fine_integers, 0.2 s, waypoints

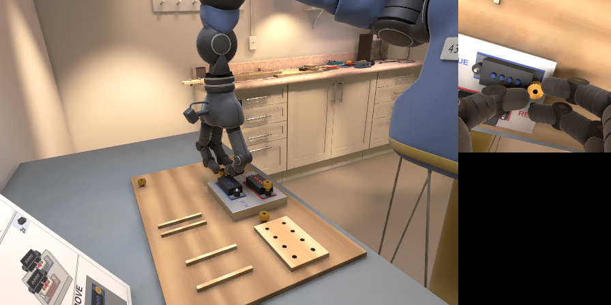R 575 -217 55, 1 0 -100, 29 -96 1, 4, tips 0 -17 158, 15 16 160, -15 4 156. Camera 749 333 319, -30 -89 -36, -94 34 -6
57505,-21658,5487,31030,4558,71,405,0,-1671,15813,1517,1610,16046,-1517,358,15628

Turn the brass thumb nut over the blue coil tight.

57508,-21413,5468,31323,-1742,30,0,0,-424,15072,1517,253,15400,-1517,10,15446
